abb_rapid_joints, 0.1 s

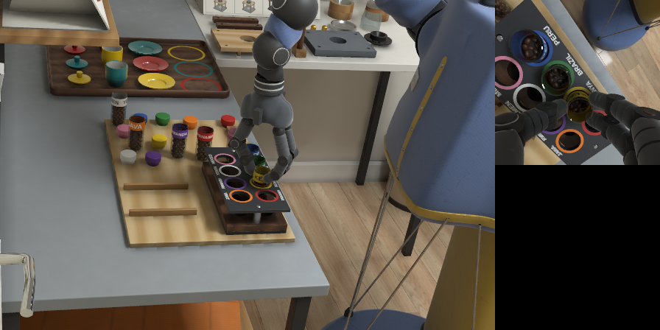R joints 124 1 -106 114 -58 27 55, 517 210 104, -6 4 -100, -87 49 7, 26, tips 0 -25 176, 15 24 177, -15 23 178. Torso joints 508. Base. Camera 727 1701 960, -10 -86 -49, -99 4 13
MoveAbsJ [124.3,1.2,-106.2,114.3,-58.0,27.2,55.2], vmax, fine, tool0;
g_MoveTo 25.6;
Set_thumb [0.0,-24.6,175.9];
Set_index [15.2,24.1,177.5];
Set_middle [-15.2,22.8,177.7];
Set_torso [507.9];
Set_base [0.0,0.0,0.0];

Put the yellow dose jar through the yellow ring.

MoveAbsJ [124.3,1.3,-106.1,114.4,-58.1,27.3,55.2], vmax, fine, tool0;
g_MoveTo 26.1;
Set_thumb [0.0,-26.6,175.9];
Set_index [15.2,25.1,177.5];
Set_middle [-15.2,23.8,177.7];
Set_base [0.0,0.1,0.0];
